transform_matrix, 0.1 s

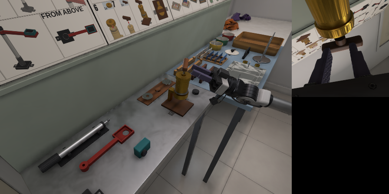R 710 -201 193, 89 27 35, -29 96 0, 30. Camera 600 351 501, 40 -66 -63, -86 -50 -2
matrix: 0.339 -0.290 0.895 0.710 0.105 0.957 0.271 -0.201 -0.935 0.002 0.355 0.193; gripper: 0.030

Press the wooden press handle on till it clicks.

matrix: 0.182 -0.266 0.947 0.711 0.138 0.960 0.243 -0.201 -0.974 0.086 0.211 0.201
